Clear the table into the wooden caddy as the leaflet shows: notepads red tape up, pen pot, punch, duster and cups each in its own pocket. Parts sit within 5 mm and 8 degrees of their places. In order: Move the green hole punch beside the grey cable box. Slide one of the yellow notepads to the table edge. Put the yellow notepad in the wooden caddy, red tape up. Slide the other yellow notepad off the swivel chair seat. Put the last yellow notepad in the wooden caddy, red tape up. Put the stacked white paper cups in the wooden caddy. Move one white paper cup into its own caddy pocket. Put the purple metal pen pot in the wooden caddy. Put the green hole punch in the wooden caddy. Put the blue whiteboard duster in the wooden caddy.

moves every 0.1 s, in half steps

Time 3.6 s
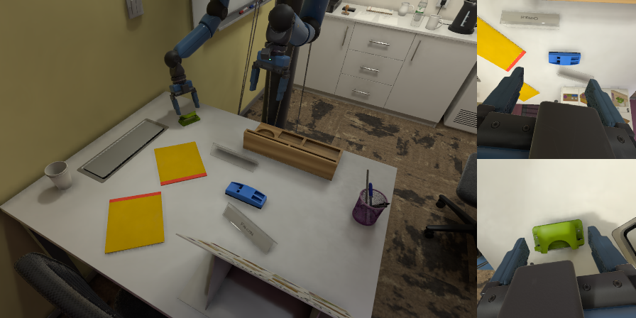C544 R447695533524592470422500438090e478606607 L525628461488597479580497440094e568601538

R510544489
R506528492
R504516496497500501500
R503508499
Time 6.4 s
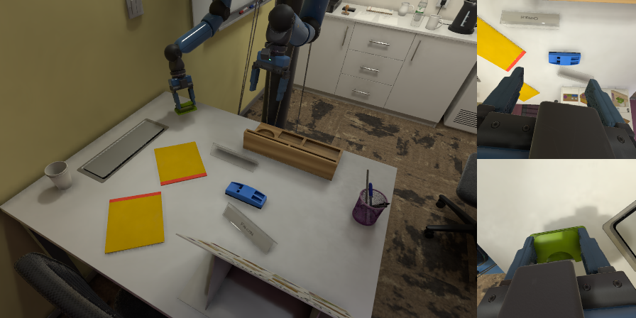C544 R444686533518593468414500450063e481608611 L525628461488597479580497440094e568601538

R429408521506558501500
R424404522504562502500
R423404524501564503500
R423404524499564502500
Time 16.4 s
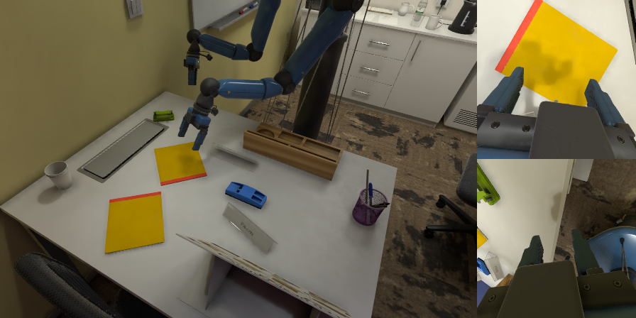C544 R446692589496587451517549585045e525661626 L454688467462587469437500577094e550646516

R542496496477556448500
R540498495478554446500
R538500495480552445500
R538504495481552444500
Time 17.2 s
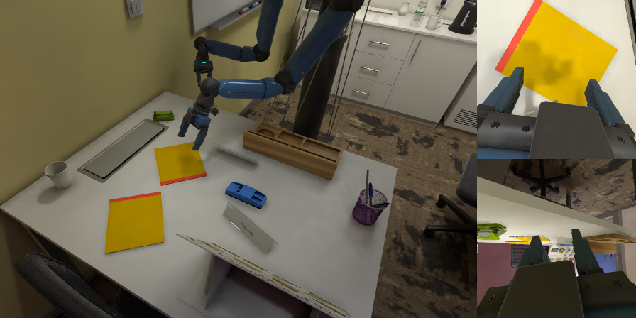C544 R462693587512562422597509522045e534663628 L454688467461587469437500577094e550646516

R529504496482544437500
R526504497482542437500
R526506497483540436500
R523510498481538435500
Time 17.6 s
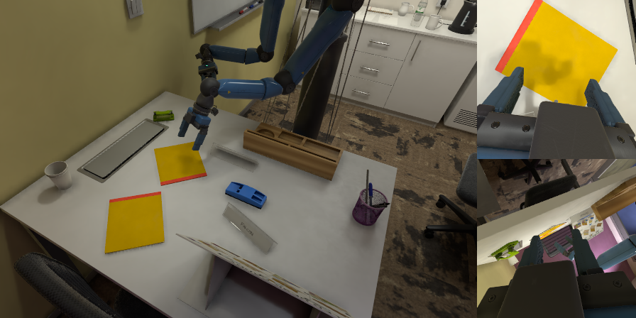C544 R468694586512546412595468496045e540663628 L454688467461587469437500577094e550646516

R521516499479536434500
R518522500479532434500
R516526504480530432500
R513530504478528433500
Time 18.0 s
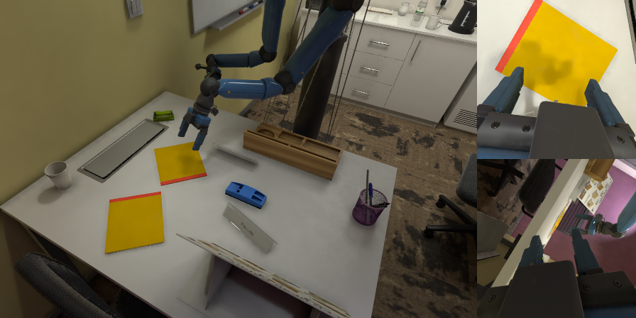C544 R472699587505523403557419484045e544663628 L454688467461587469437500577094e550646516

R513536504476526432500
R513536506475522434500
R510534507477518439500
R506526505483512454500
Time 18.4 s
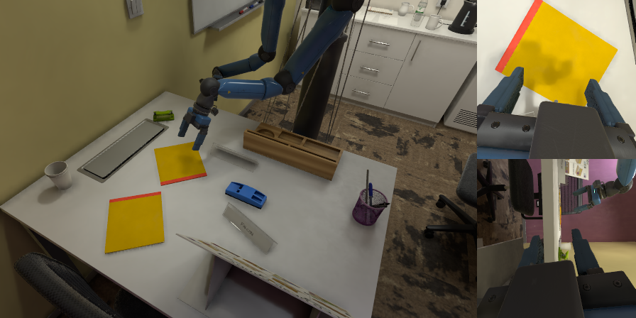C544 R474707588496504400510401496045e542663628 L454688467461587469437500577094e550646516

R505516503488506470500
R504508502494504486500
hold
hold
hold
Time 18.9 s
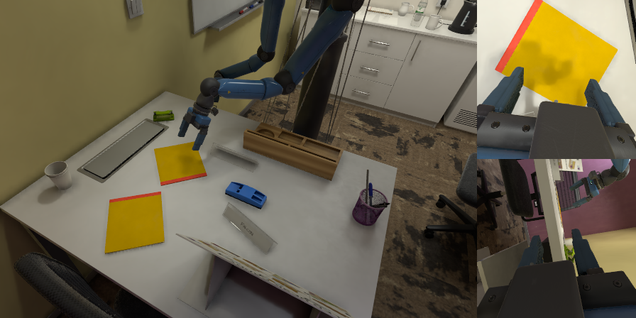C544 R475709588494500400500400500045e541663628 L454688467461587469437500577094e550646516

L497508496
L493520492
L485536486
L480552481
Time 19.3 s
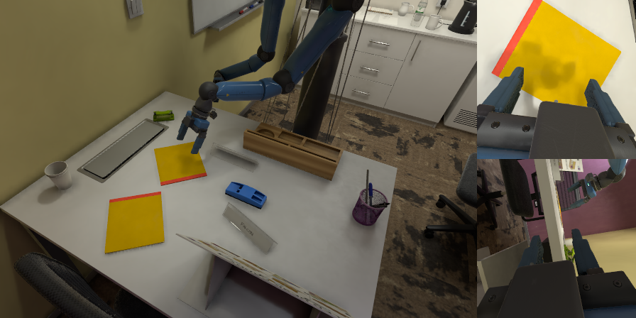C544 R475709588494500400500400500045e541663628 L453691466462587469437500577094e549644515

L475560479
L475560479
L486546488
L496528498
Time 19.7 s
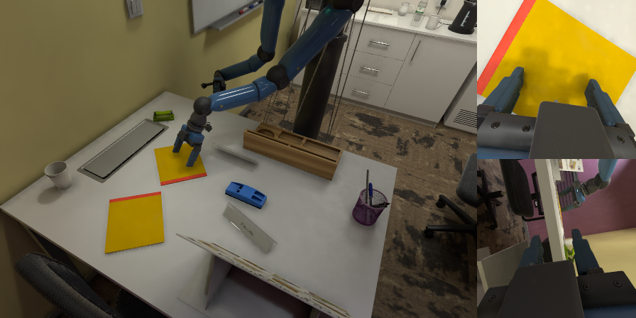C544 R475709588494500400500400500045e541663628 L448705461462587469437500577094e542638511

L500514500
L502512501
hold
hold
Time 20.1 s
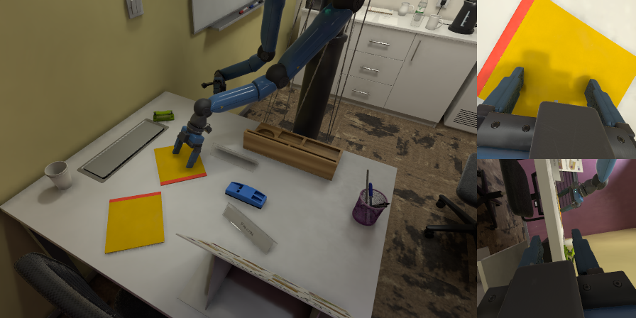C544 R475709589494500400500400500045e541663628 L448706461461586468437500577094e541637511

L502512505501506498500
L500512513501516498500
L500514527502532496500
L502514537503546495500
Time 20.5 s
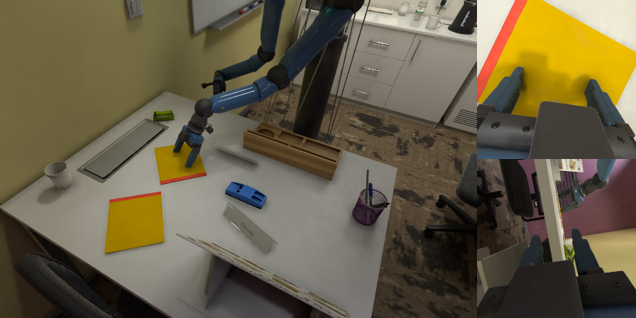C544 R475709588494500400500400500045e541663628 L447706464458587473447500585094e543639511

L501514543503558495500
L499514547502562496500
L500514549500562496500
L504514551500560496500
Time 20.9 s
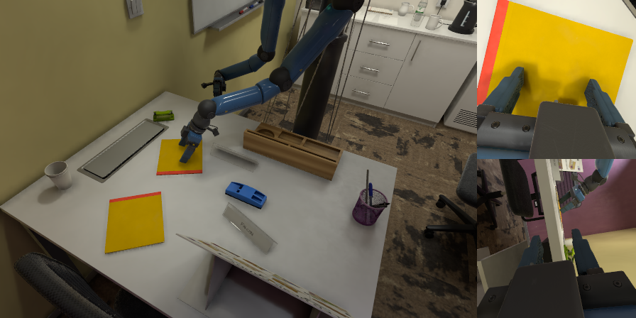C544 R475709588494500400500400500045e541663628 L446706473452587494488500599094e545640511

L513514560501550494500
L521514571499536493500
L529514581500526491500
L534514584499520488500
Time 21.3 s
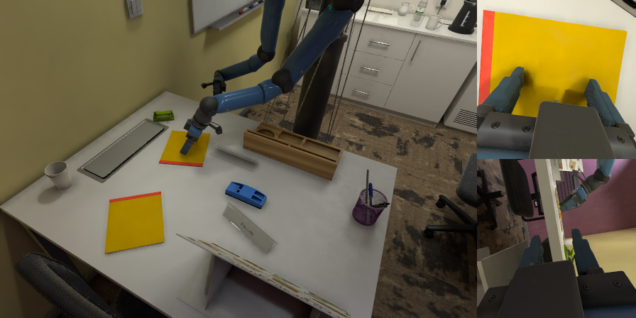C544 R475709588494500400500400500045e541663628 L450706487455589507516500599094e549644515

L535514587499518488500
L538514586498518490500
L541514583498518490500
L545514580498518490500
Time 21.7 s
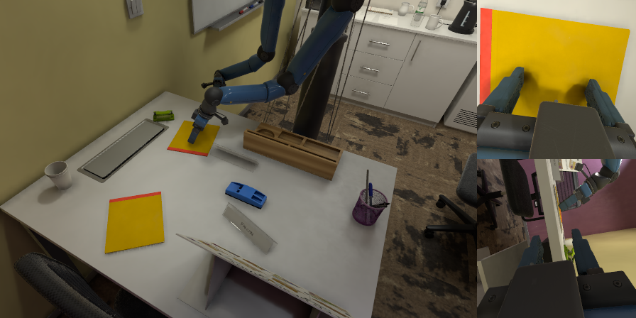C544 R475709588494500400500400500045e541663628 L458707505462592511528500596094e556651523

L551514577497520492500
L558514571499522493500
L561514566498526495500
L558514563498530495500
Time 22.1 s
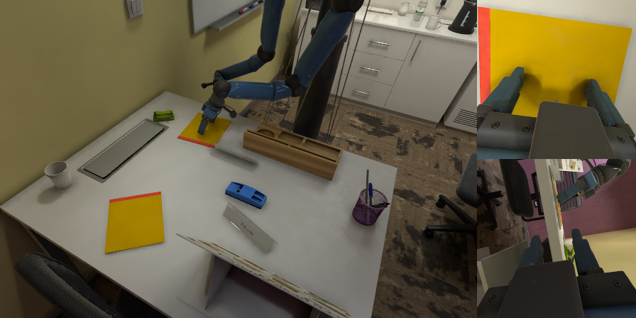C544 R475709588494500400500400500045e541663628 L469707520467593515544500590094e566656529

L541514552498538495500
L524514541499542497500
L513514527499536497500
L510514516499526497500
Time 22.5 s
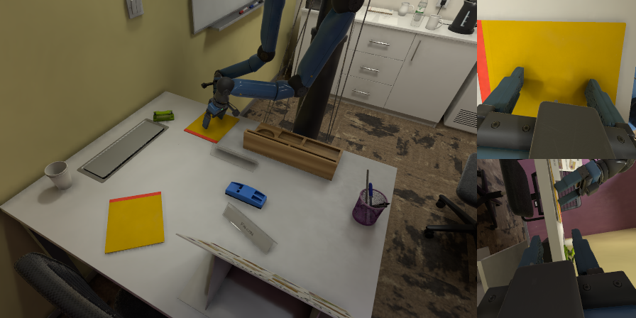C544 R475709588494500400500400500045e541663628 L474707528473594522564500577094e568657531

L506512510
hold
L504512504500504500500
hold
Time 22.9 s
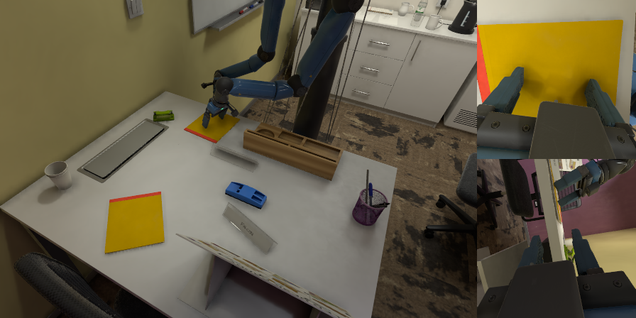C544 R475709588494500400500400500045e541663628 L475707529475594524570500572093e567657531

hold
L506512505499508497500
L508514511499518497500
L511514519499534497500
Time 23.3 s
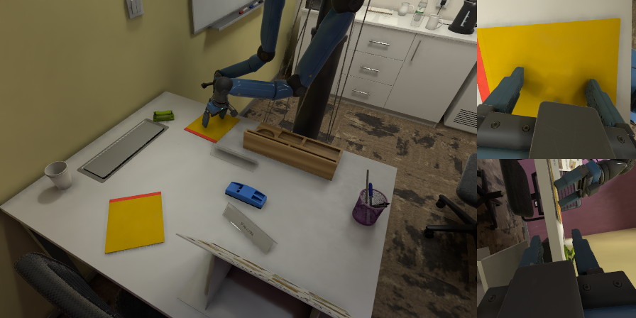C544 R475709588494500400500400500045e541663628 L475707530477594524573500569094e567657530

L514514525498548499500
L514516529498558499500
L517516533500566500500
L517516533500568500500
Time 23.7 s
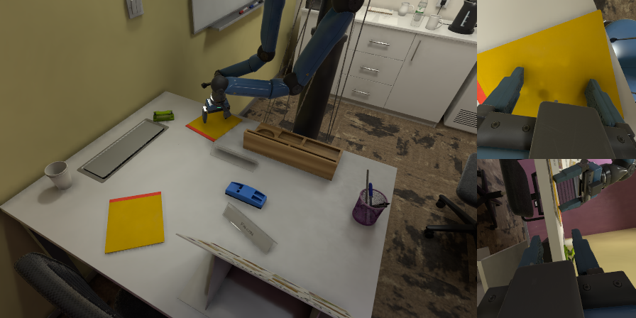C544 R475709588494500400500400500045e541663628 L477707536489594532595500532093e562655531

L518516531498570499500
L518516531500570500500
L516516530500570500500
L516516530500570500500
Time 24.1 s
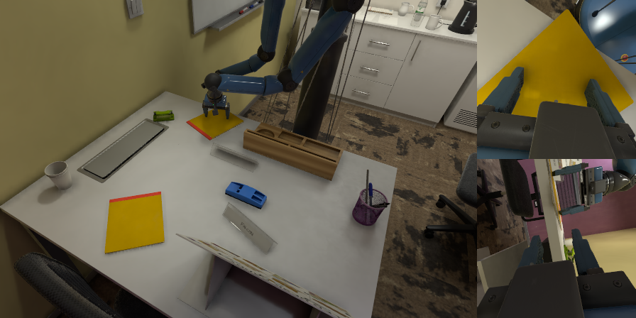C544 R475709588494500400500400500045e541663628 L480707542506595532598500481094e555651532

L514516529501568498500
L512516530501570498500
L513516529501568498500
L513516527501562498500
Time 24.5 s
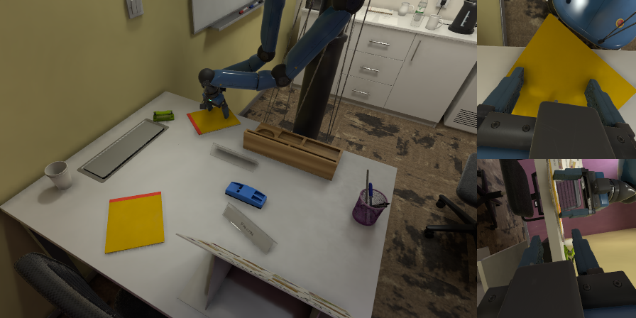C544 R475709588494500400500400500045e541663628 L481707548520595525577500436094e549648536

L513516524502556496500
L510516516502542496500
L508516511502526496500
hold
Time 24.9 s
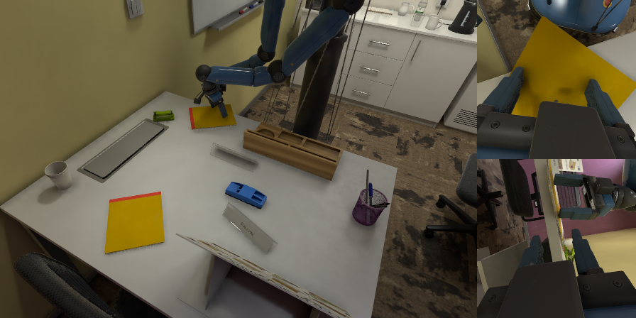C544 R475709588494500400500400500045e541663628 L482707552527595518556500417094e545645539

L508516502501506498500
hold
hold
L506508501
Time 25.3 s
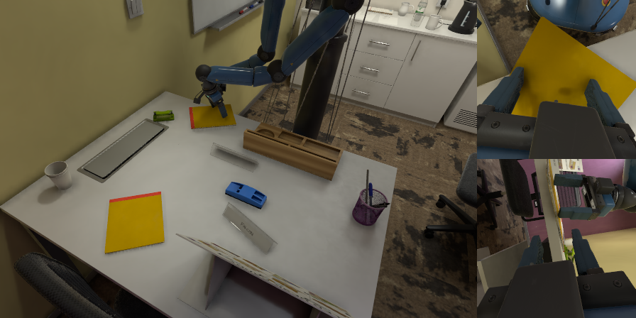C544 R475709588494500400500400500045e541663628 L482707552528595518554500416094e545645539

L506498501
L506478501
L502458501500500500500
L497454496500490500500
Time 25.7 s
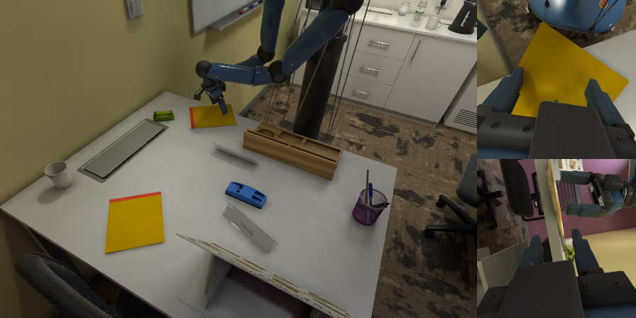C544 R475709588494500400500400500045e541663628 L483702552528594518553500415094e546646539

L494462490499476502500
L487476480497458501500
L482490473499444502500
L479498470500438500500
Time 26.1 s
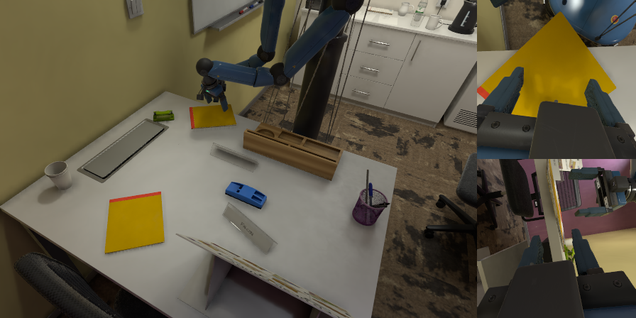C544 R475709588494500400500400500045e541663628 L479696547519595525580500440094e548647536

L480502472503436499500
L481508475503440499500
L485520477503450499500
L491540487503470499500
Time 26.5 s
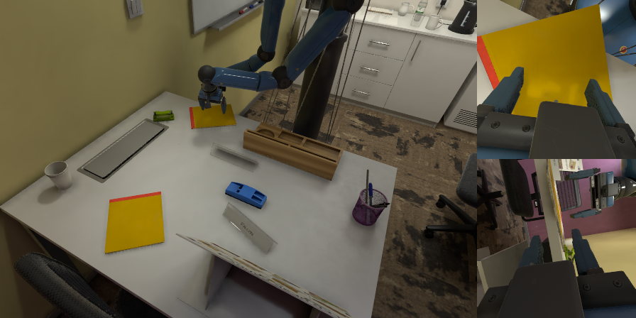C544 R475709588494500400500400500045e541663628 L476700542508594533597500478094e550648531

L498554495503488499500
L499546497
L500528500
L500516500
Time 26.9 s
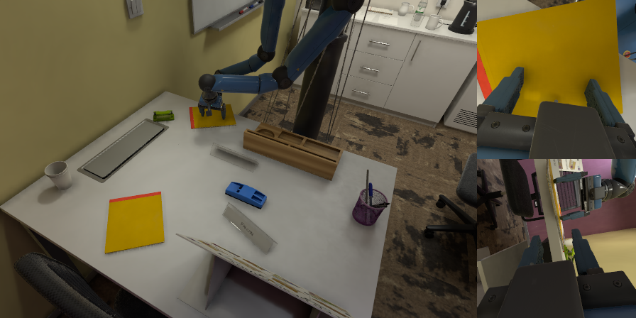C544 R475709588494500400500400500045e541663628 L475707541507594534598500480094e550648531

L502518501
hold
hold
L503518504498508499500
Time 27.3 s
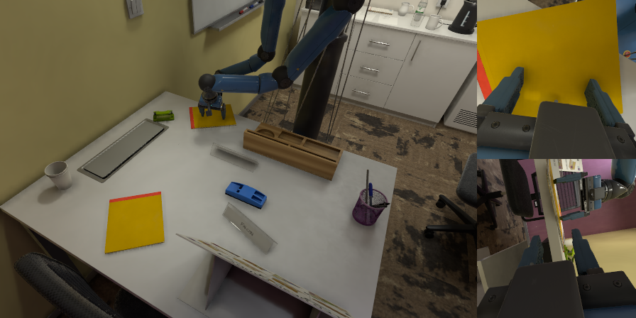C544 R475709588494500400500400500045e541663628 L475707541507594534598500480094e550648531

L505518507498518499500
L511518514500536500500
L514518521500552500500
L514518525500562500500
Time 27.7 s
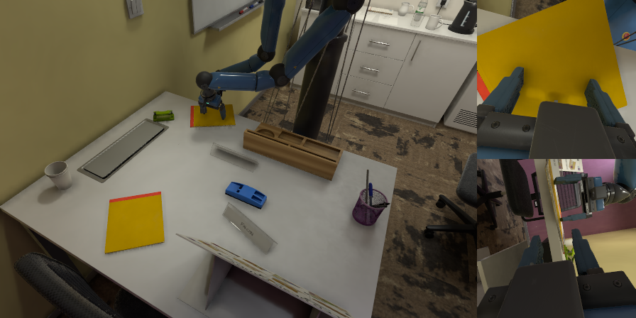C544 R475709588494500400500400500045e541663628 L476707544515594529588500453094e547646532

L516518526501568498500
L516518526501566498500
L518518522501558498500
L514518516501544498500
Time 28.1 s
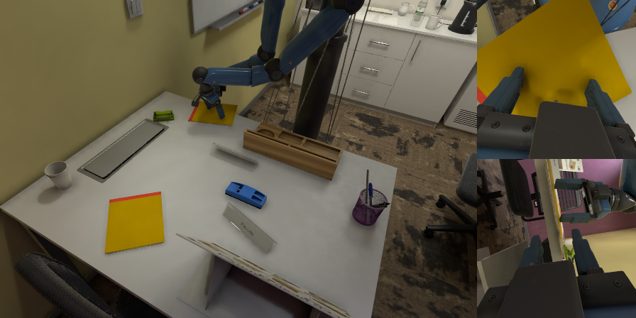C544 R475709588494500400500400500045e541663628 L478707549526594520560500420094e542643536

L512518513502528496500
L510518507502516496500
hold
L508518502501506498500
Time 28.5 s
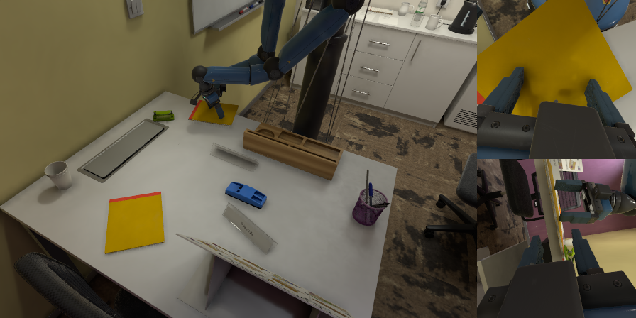C544 R475709588494500400500400500045e541663628 L479707550528594518554500416094e541642538

hold
L508518502501506498500
L510518503501514498500
L513518504501524498500
